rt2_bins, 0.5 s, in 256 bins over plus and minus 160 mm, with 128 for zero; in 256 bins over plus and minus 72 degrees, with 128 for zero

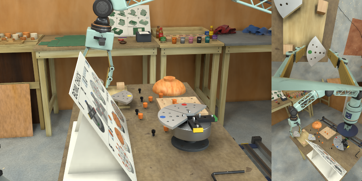R 1151 -171 49, 17 -1 -99, 98 -3 17, 105. Base. Camera 1117 1251 507, -11 -94 -34, -99 11 -1

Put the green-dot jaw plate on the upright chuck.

0 128 128 129 128 128 128 143 128 128 128
